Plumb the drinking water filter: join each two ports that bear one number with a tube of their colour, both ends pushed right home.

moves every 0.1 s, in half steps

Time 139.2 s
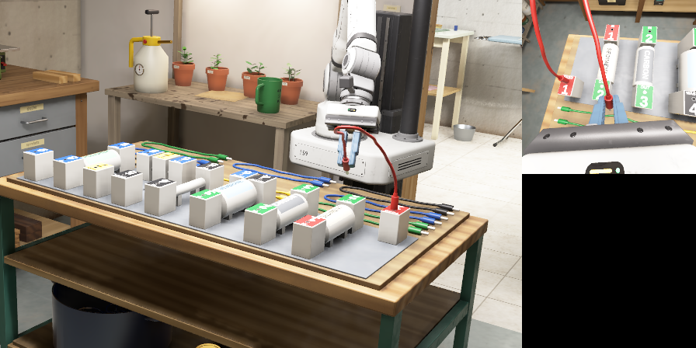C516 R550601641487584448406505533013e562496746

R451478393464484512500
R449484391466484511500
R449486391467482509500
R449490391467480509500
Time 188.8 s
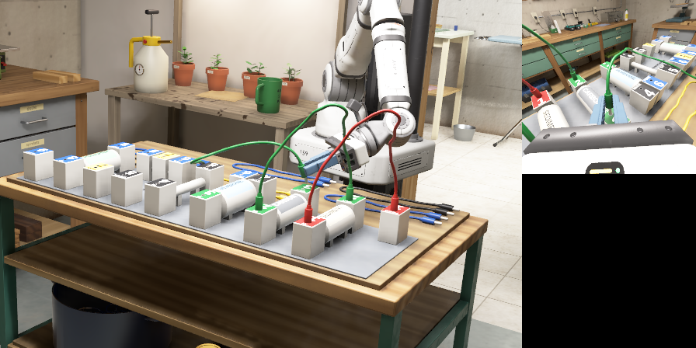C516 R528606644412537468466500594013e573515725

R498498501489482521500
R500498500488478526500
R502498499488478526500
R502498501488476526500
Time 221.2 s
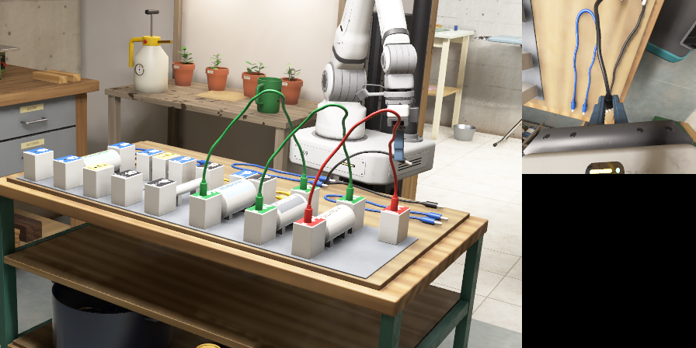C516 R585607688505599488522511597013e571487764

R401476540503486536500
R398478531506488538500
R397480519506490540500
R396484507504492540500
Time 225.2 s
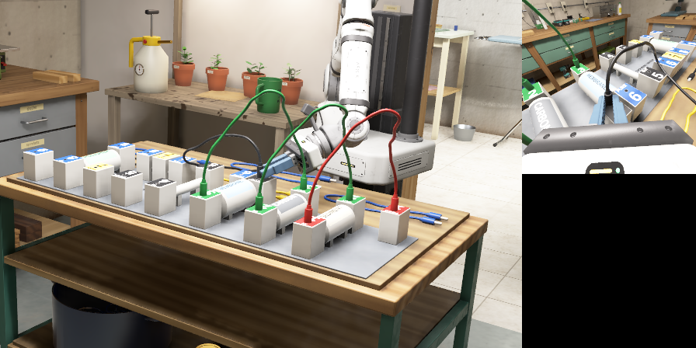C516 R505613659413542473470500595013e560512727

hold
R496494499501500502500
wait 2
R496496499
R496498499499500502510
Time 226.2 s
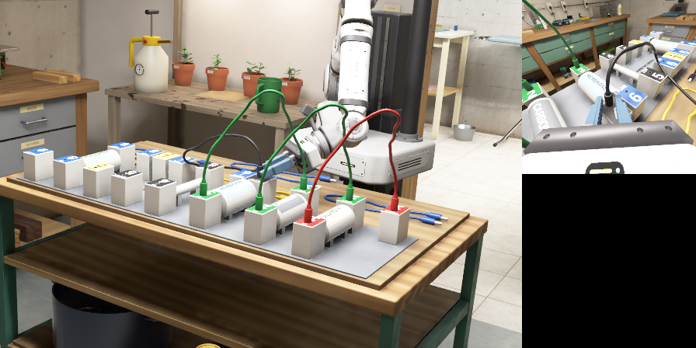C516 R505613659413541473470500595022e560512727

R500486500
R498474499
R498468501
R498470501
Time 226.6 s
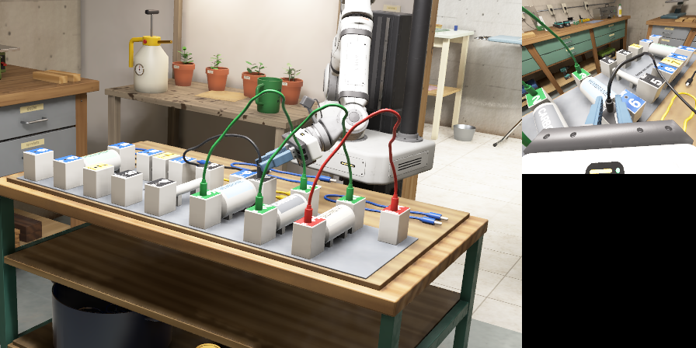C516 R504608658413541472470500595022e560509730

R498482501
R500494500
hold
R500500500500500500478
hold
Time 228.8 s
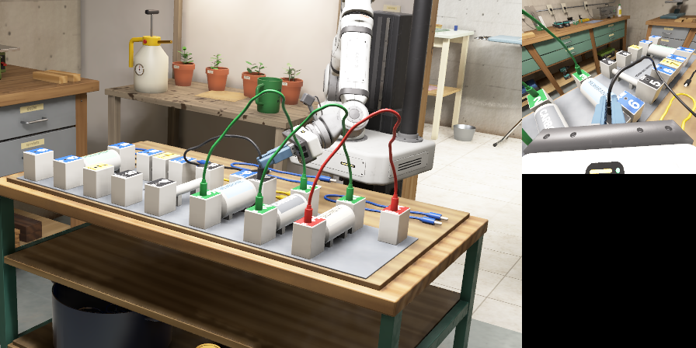C516 R504607659413542473470500595007e560508731

hold
hold
hold
hold
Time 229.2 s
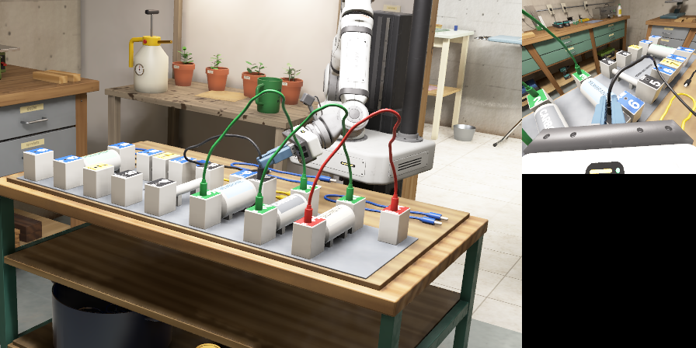C516 R504607659413542473470500595007e560508731

R498500499500500500521
hold
hold
hold
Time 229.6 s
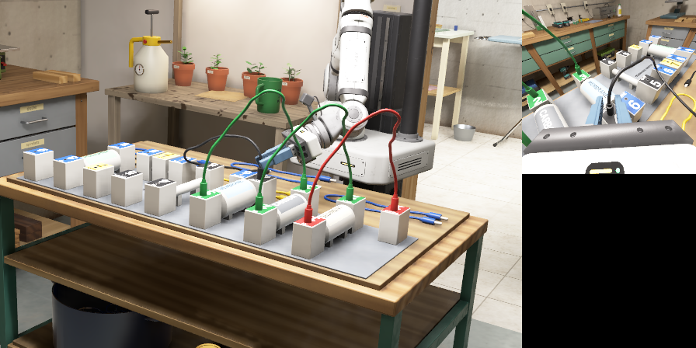C516 R504607658413542473470500595025e560508731

hold
hold
R502500501
R507498502
R518492506
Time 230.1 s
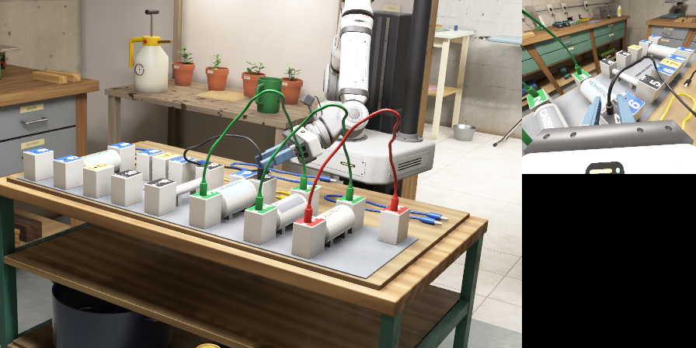C516 R505607659413542473470500595028e560508731

R535484514504498499500
R547478523510498497500
R545476531517498495500
R535482540527500493500
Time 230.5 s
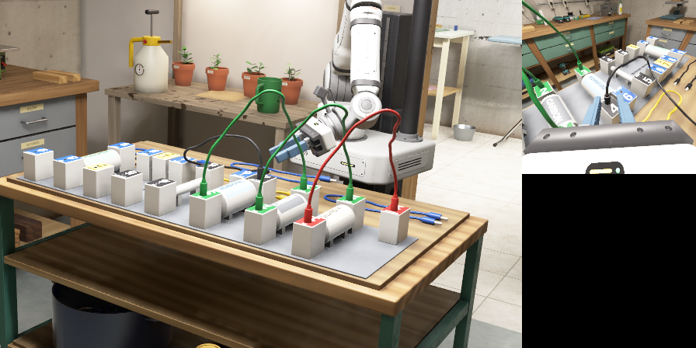C516 R513603663414545475469494595028e565503736

R523490548532500489500
R514496552536498486500
R505498557535498485500
R501500558533500483500
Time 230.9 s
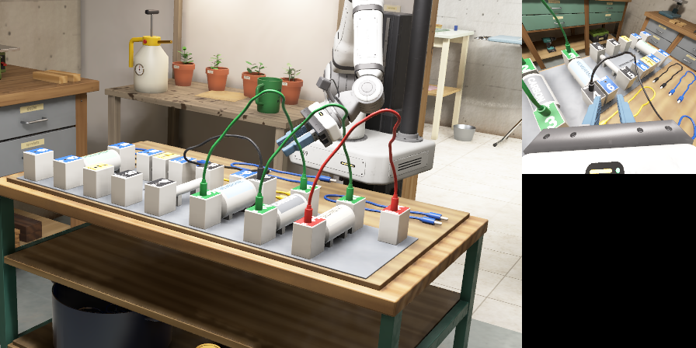C516 R516602674419557486466473590028e565498743

R499502558532500481500
R497504559532500479500
R493506560531500477500
R493508560529498476500
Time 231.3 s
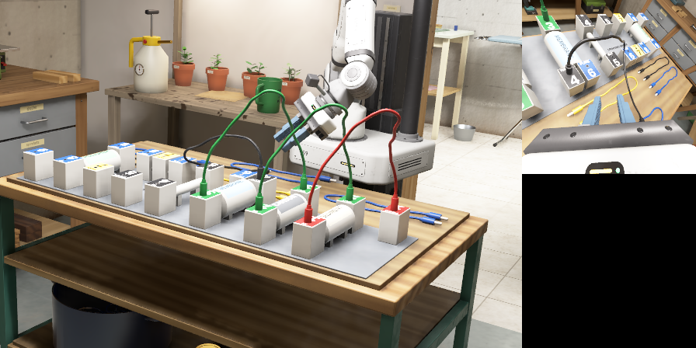C516 R516602685427568499462460583028e562494750

R493508560526498474500
R493508560525496471500
R493510560523496469500
R493512560520498468500
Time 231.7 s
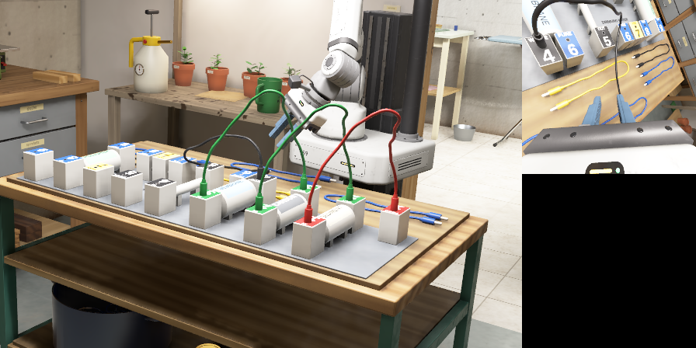C516 R514604699444581514450453572028e558490756

R492514558518498466500
R492516556516496467500
R490518556512496466500
R492522556509496464500
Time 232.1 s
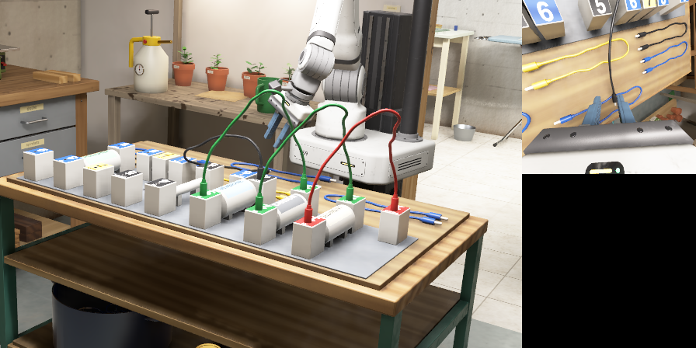C516 R512608712465591523437459566028e553489761

R491526554507498463500
R492530550504498462500
R493536543502498462500
R493540535499496465500
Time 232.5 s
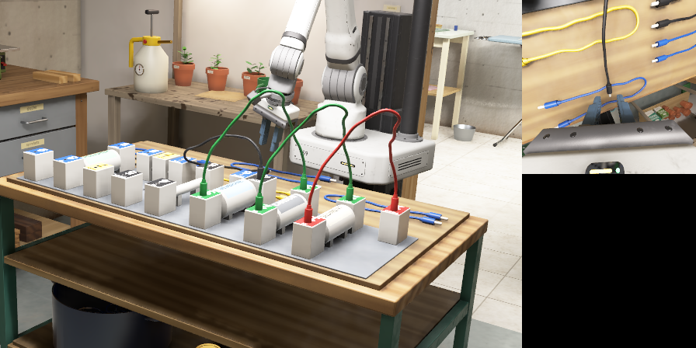C516 R510614722490596526427476564028e546489763

R496544524499496473500
R498538515497498482500
R500526506497498490500
R499514502499500496500
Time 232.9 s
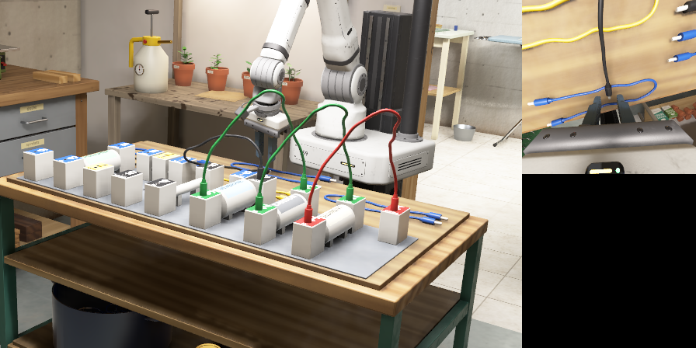C516 R510622726504597524423488563028e539492760

hold
hold
hold
R501508502
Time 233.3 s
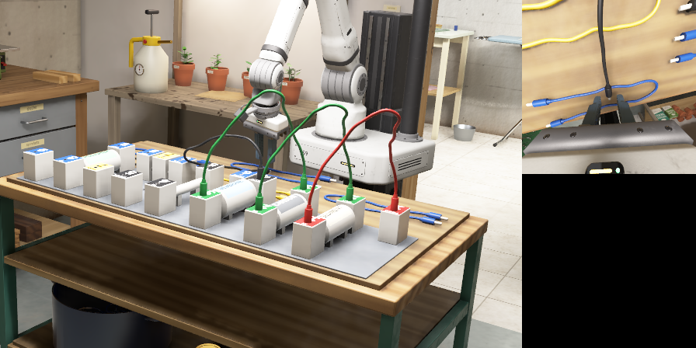C516 R510623726505597524423488563028e538493760

R499518502
R499534502502502499500
R497544505
R497536503
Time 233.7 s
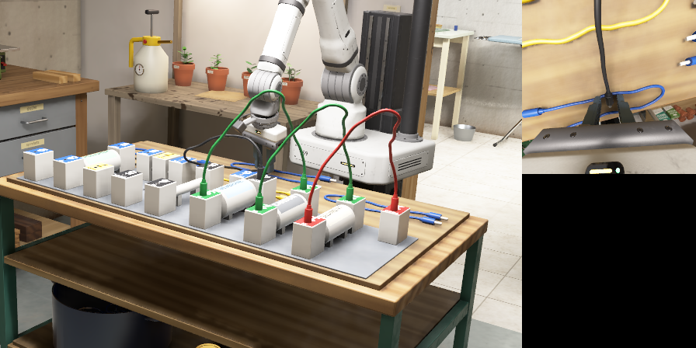C516 R509630727505597525424488563028e535496755

R499520502
R501508502
hold
R501504502502500499472
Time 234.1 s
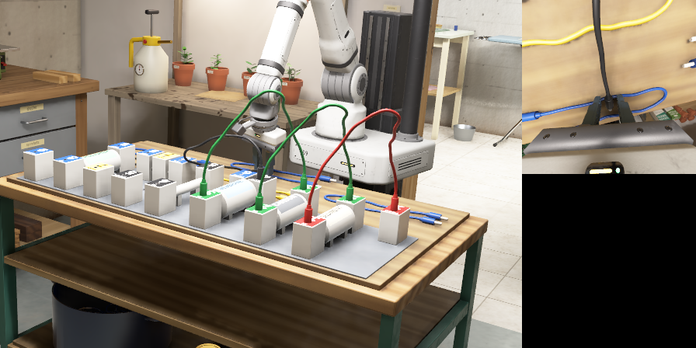C516 R509632727506597525424488563028e534497754

hold
hold
hold
hold
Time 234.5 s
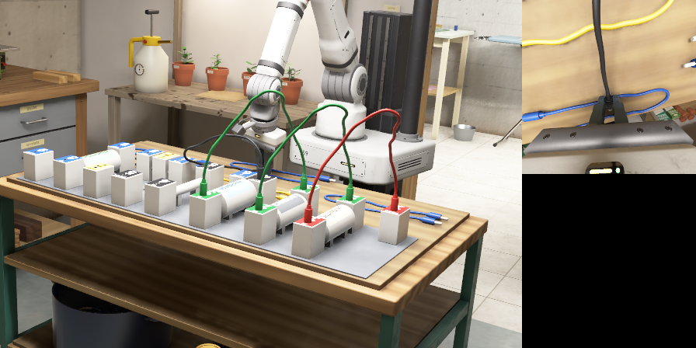C516 R509632727506597525424488563013e534497754

hold
R499498502
R500494500
R499480498497498503500
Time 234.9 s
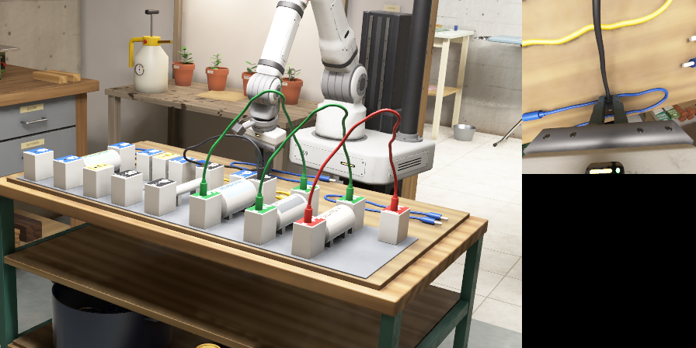C516 R509631727505597526423488563013e534497754

R500458492493498506500
R496446486488496511500
R488444478482492519500
R481446466477490523500
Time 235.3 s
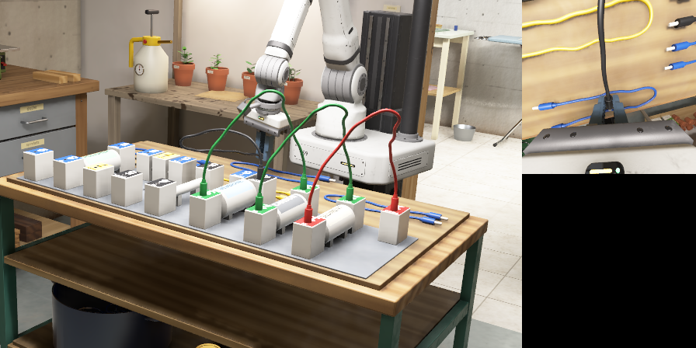C516 R507620723494599515422486561013e541491762

R472450458473488524500
R464454449471490524500
R458458443471490524500
R454460434471490522500
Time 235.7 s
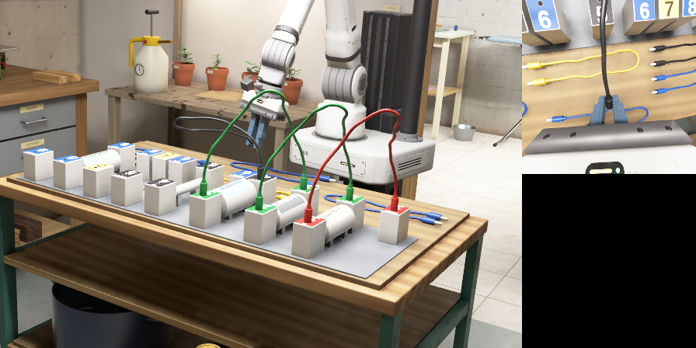C516 R500611711477597493420485558013e547486770

R450464428469490523500
R445468424468490521500
R441468418468488521500
R438472415468488519500
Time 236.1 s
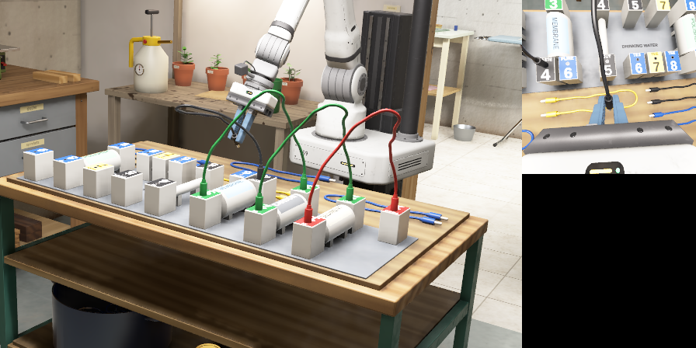C516 R488604694465589469417486554013e546487769

R435474412467488517500
R432476408467486515500
R431478404466484513500
R431482404466484511500
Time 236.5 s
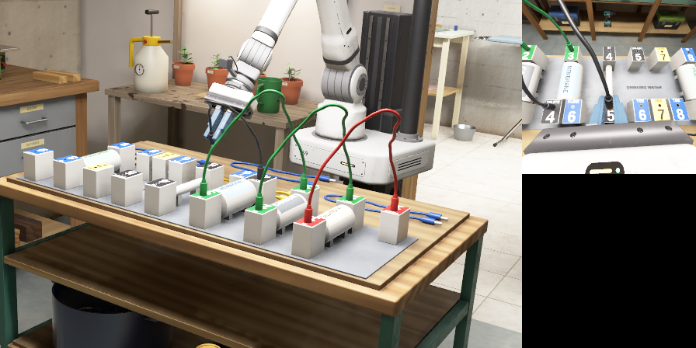C516 R475599674462575446413491548013e539491763

R431484404467482509500
R429488405469480508500
R430494407469478506500
R432504408468478504500
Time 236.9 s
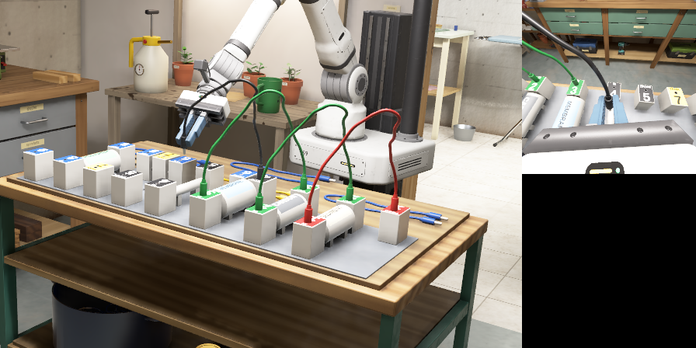C516 R461597654468558425407496536013e527500753

R438514413470476504500
R450528428476478502500
R464538451484482500500
R480536472489488499500
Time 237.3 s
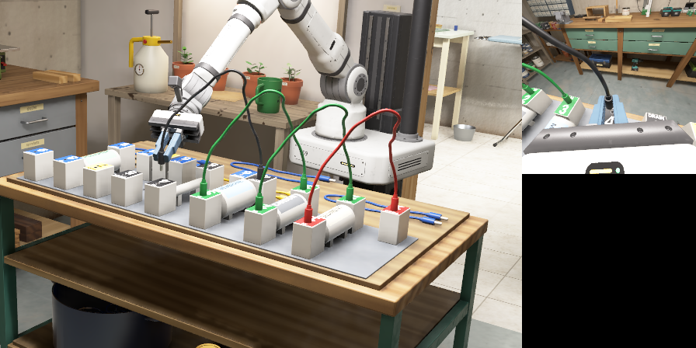C516 R452604640480546413403501522013e513515744

R491524488
R497512497
hold
hold
R501500502
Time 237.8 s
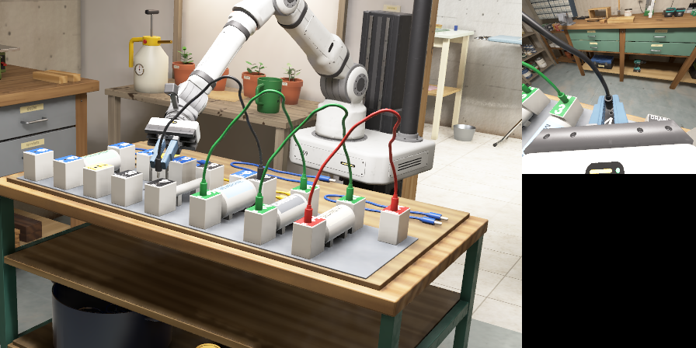C516 R451606639481545413402501521013e511519742

R501500502
hold
hold
hold
R498504501
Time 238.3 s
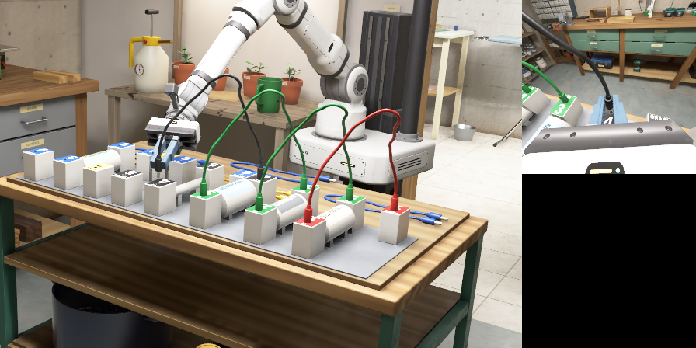C516 R451606639481545413402501522013e511519742

R498510501502500501500
R498516501
R500520500
R500522500
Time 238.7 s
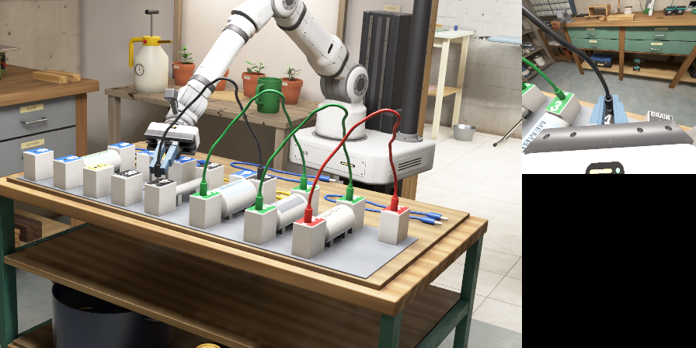C516 R451610639481545413402500522013e510521741

R500524500
R501528502504500499500
R501538502508500498500
R501544502512500497500
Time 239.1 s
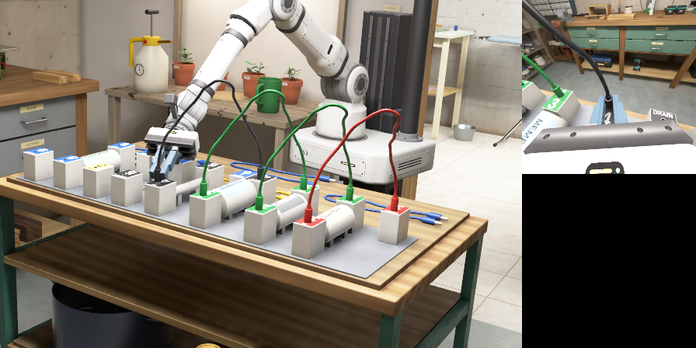C516 R451612639481545413402500521013e509523740

R501554502514500496500
R501554502
R501542504
R501522502505502497500
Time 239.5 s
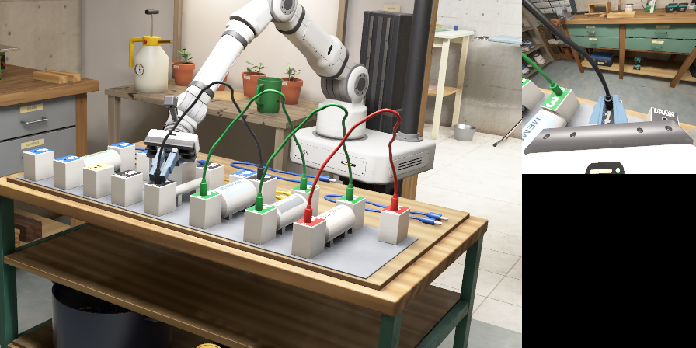C516 R451613639481546413402500521013e509524739

R501500502499502498500
R501496502500500500500
R501494502
hold
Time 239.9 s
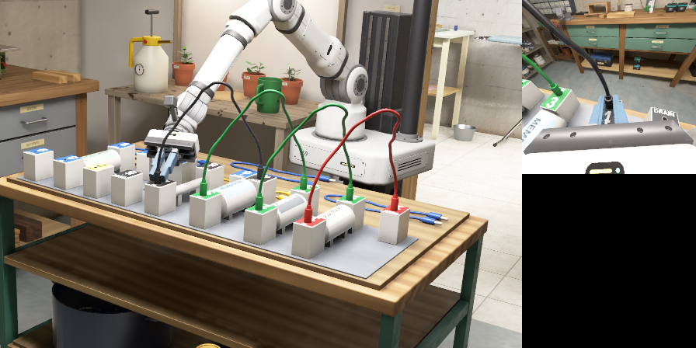C516 R451613639481546413402500521013e509523740

hold
R501494502498500501515
hold
hold
hold
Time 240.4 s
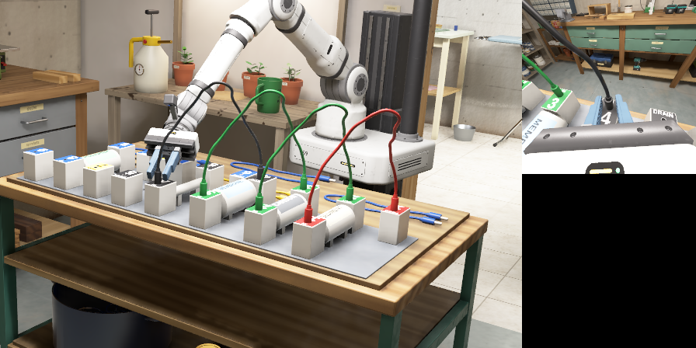C516 R451612639481545413402500521024e509522740

hold
hold
R501500504
R503496510
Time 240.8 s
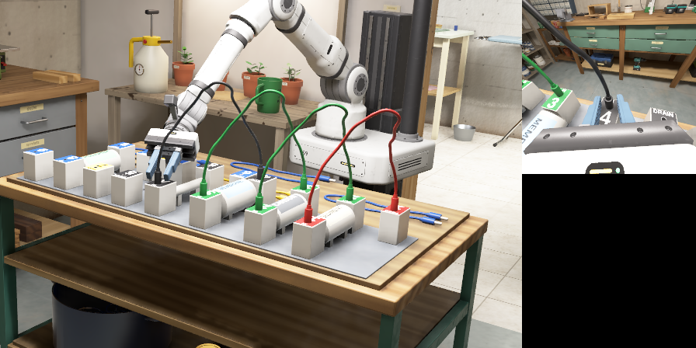C516 R451613639481545413402500521028e509522740

R504488522502502499500
R509478541502504499500
R510472553505512497500
R509472558508520492500
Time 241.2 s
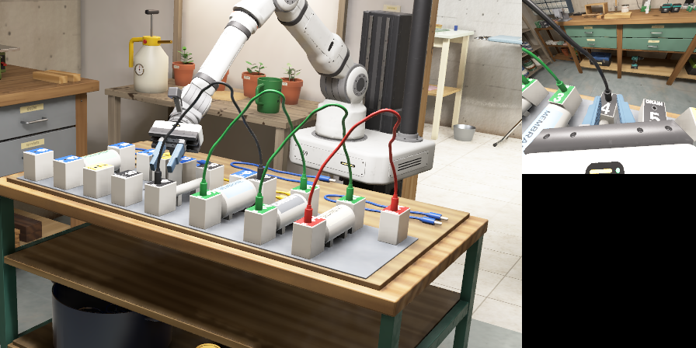C516 R452609647478547415403501526028e512516745

R508474556512526489500
R506478556513530488500
R507480558513534486500
R507480558512534484500
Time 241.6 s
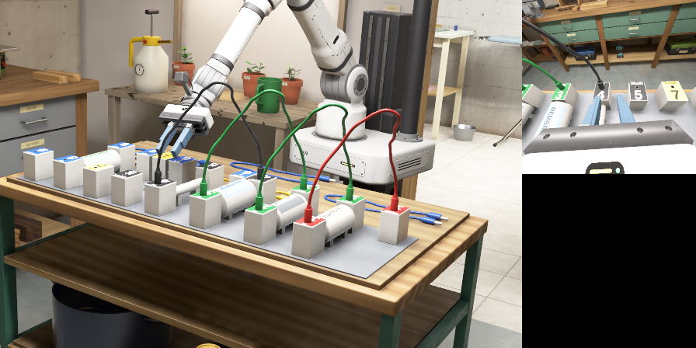C516 R453604658467555424410505543028e520505751

R507480558512534484500
R505480559512534484500
R507482558510532483500
R507482558510532483500
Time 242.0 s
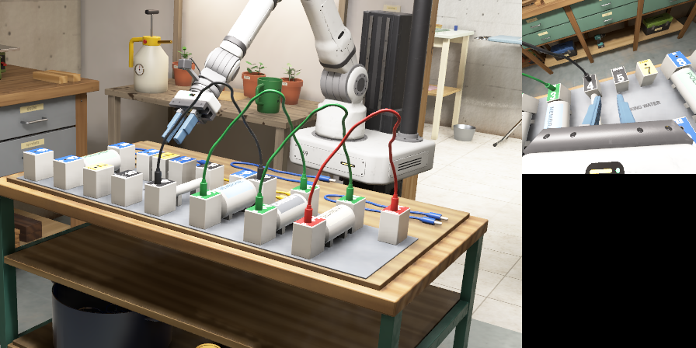C516 R454599672456567440426511567028e527498758

R506484561509532481500
R507484558509532481500
R505486559507532480500
R505486559507532478500
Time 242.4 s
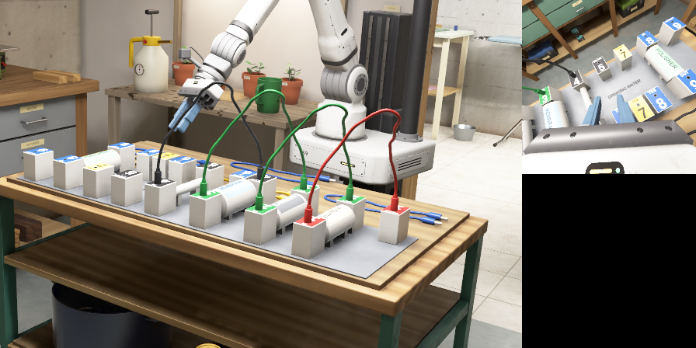C516 R456596684453577456446515583028e532493764

R505490559507532478500
R505492557507530478500
R502496555504530476500
R502498553504530474500
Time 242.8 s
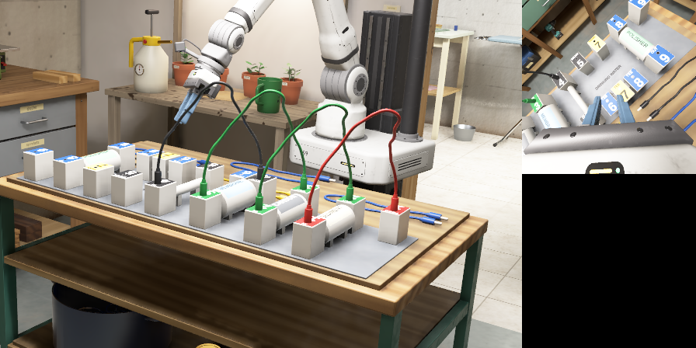C516 R456594697459586469470519593028e534490769

R501502551504530474500
R501506549504528474500
R498512546504528474500
R495518543503526472500
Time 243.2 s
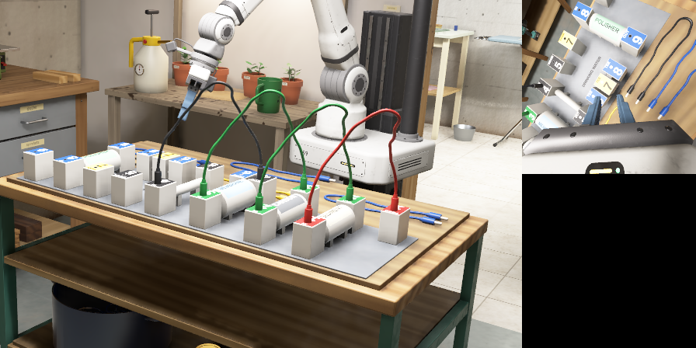C516 R456596707470593479494520598028e532490771

R493524537503526472500
R492530533503526472500
R493534527503524470500
R492536519502522468500
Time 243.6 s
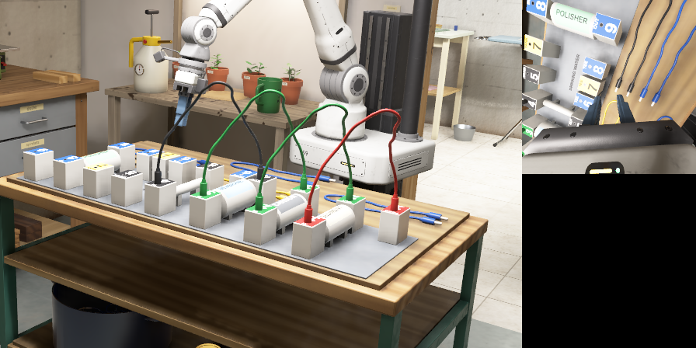C516 R455602714487598485517517597028e525493770

R491538513500522469500
R492540510500522469500
R496542507500520467500
R497542503498520468500
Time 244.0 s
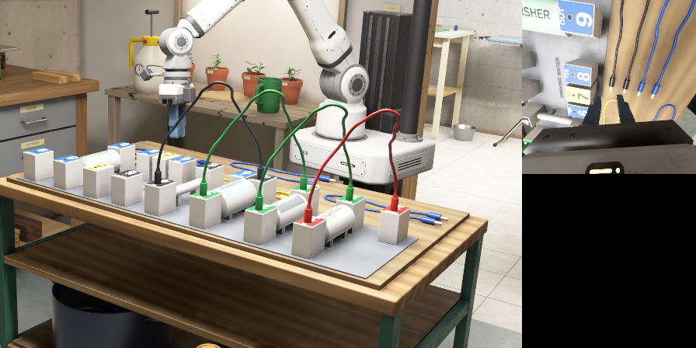C516 R454609717506599486533511594028e514501767

R498542501498518468500
R500542500495518466500
R501542498496516470500
R501540498496512476500
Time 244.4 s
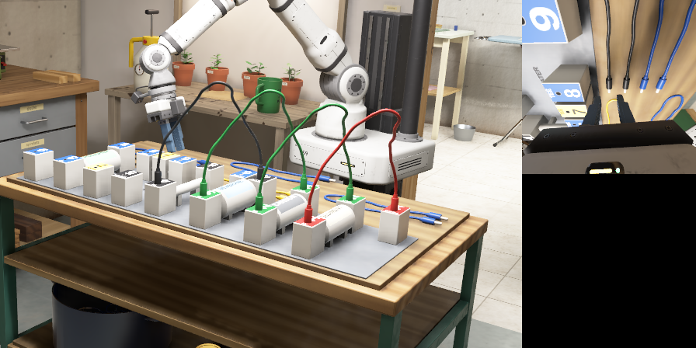C516 R453619716530594481549502587028e503510764

R502532499498506484500
R500520500
R500510500499502498500
hold
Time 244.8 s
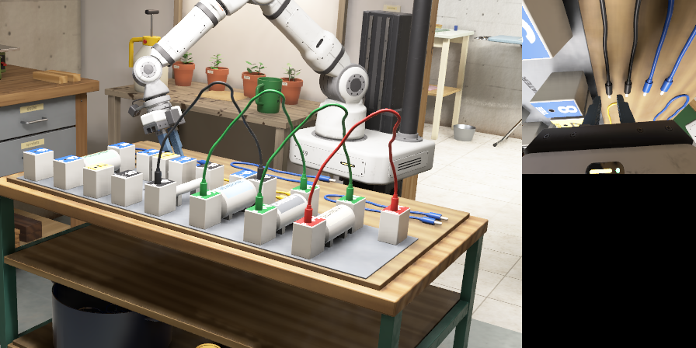C516 R453624716536591480551499586028e498515764

R501500502500500500500
hold
hold
R502506499497502503500
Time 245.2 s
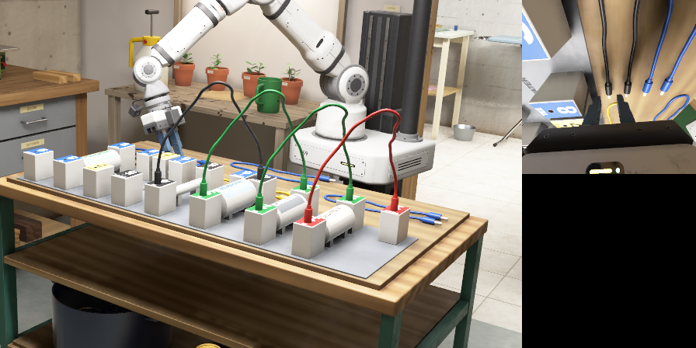C516 R453624716536591479552499586028e498515764

R502516501495504503500
R502530501493504506500
R502538499493504506500
R502532499
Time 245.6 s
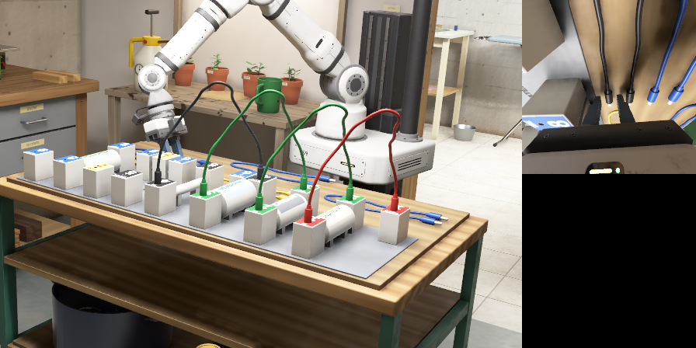C516 R454630716532591474554505584028e498515764

R500520500498502501500
hold
hold
R500502500500500500472
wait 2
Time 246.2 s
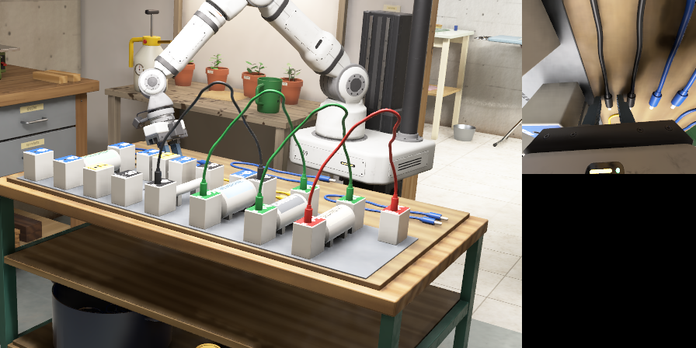C516 R454632716532591473555505584028e497516764

hold
hold
hold
R500500500
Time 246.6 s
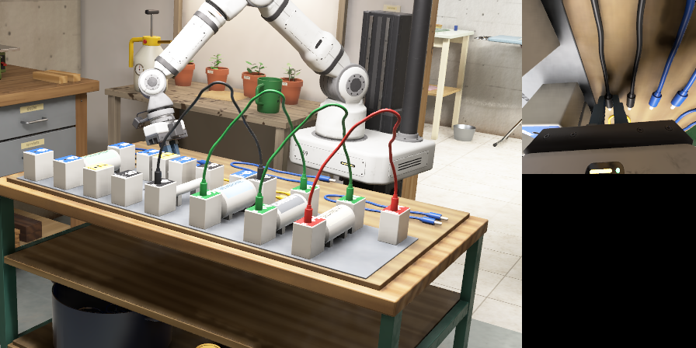C516 R454633716532591473555505584013e497516764

R500494500
R500486500502500501500
R503468503507500502500
R507454504512502505500
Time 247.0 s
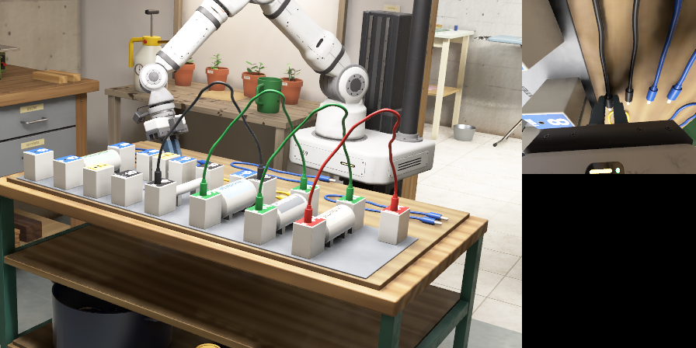C516 R454628717530592476555503584013e498514764

R514450505520504511500
R519452503527504516500
R527458501531504517500
R531462500534502518500
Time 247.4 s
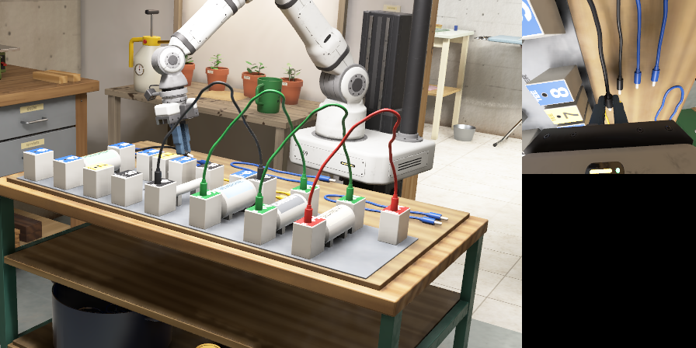C516 R459618717519598494557494582013e508506763

R537466499534500520500
R539468498534500520500
R540472496532498520500
R540474494533496522500
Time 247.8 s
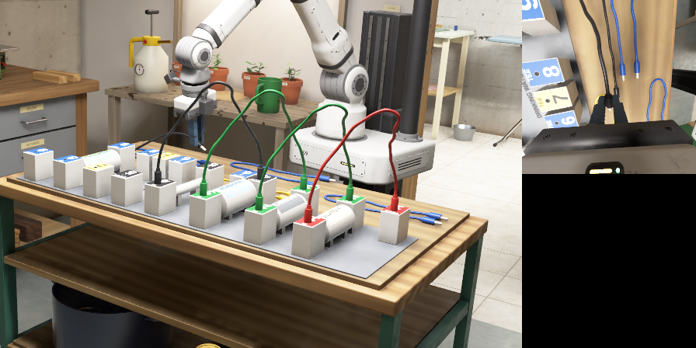C516 R467612717503598518558483580013e520501759

R539474490531492523500
R538474488527490524500
R536476486526486526500
R535476485524484527500
